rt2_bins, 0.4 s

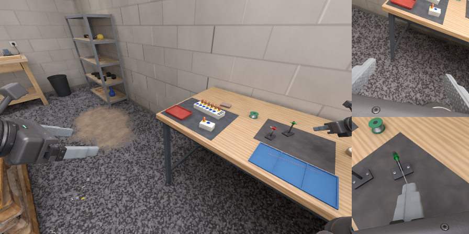R 386 -871 927, 70 -15 -70, -16 -99 5, 0. L 472 95 1102, 45 -62 -64, -82 -57 -2, 110. Base. Camera 133 -33 1345, 78 -31 -54, -37 -93 0

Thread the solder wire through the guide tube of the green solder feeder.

0 143 130 125 128 128 128 254 128 128 128 128 128 128 0 128 128 128
